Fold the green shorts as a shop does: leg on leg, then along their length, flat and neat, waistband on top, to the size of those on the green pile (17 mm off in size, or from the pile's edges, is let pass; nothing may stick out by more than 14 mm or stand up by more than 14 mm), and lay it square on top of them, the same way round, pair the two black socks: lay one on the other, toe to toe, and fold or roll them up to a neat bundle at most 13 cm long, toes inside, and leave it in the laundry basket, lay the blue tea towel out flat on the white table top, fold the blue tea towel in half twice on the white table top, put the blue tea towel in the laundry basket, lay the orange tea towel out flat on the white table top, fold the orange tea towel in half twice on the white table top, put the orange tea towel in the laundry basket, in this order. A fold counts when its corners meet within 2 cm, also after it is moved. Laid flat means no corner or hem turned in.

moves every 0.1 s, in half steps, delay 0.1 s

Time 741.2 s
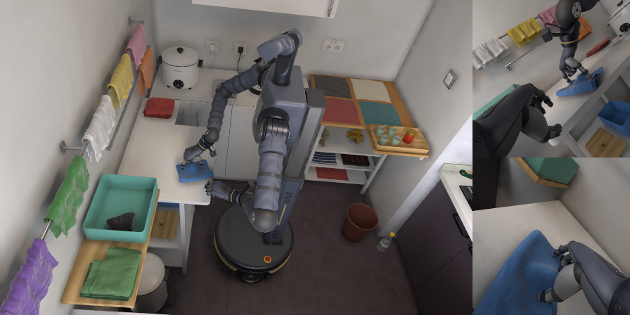C547 R468839547499600500403499475053t514501625i515595626m507544569r490541562l478540556e505779633 L494835506445579528570561464025t515481624i515425625m507457574r490460566l479461559e544762422

R523502498500528500500m500500502l500500501e510520478
R526504497501524498500r500500501l500500501
R525502499502520499500i500501500r500500501
R525502499502516501500t501499500
R526502497500514500500
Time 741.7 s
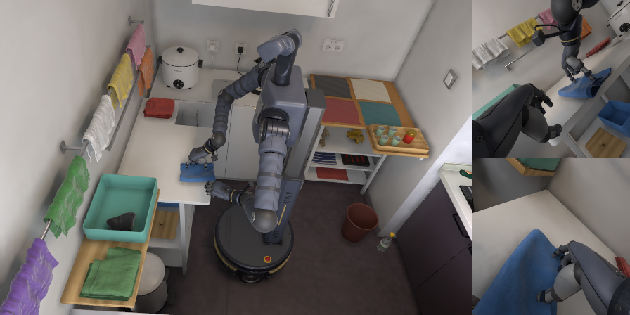C547 R475839547500600500400500497054t514501625i515595626m507544572r490541564l479539558e508784628 L494835506445579528570561464025t515481624i515425625m507457574r490460566l479461559e544762421

R523502498500512500500l500500501
R517502498500508500500m500500501r500500501
R511502499502504501500
R506502500
hold
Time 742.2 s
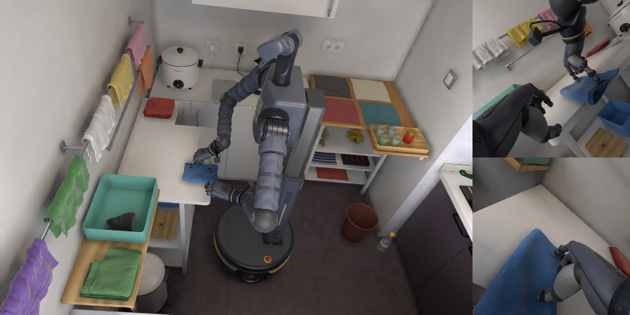C547 R479839546499600500400499506055t514500625i515596626m507544573r490541565l478539559e511787625 L494835506445579528570561464025t515481624i515425625m507457574r490460566l479461559e544762421

hold
Lt501501500i500499500
L508500508501500502500t501505500i500495500
L516502519503500505500t500505500
R499502502500500500500 L524504532504500507500e501530519
L530506541504500509500
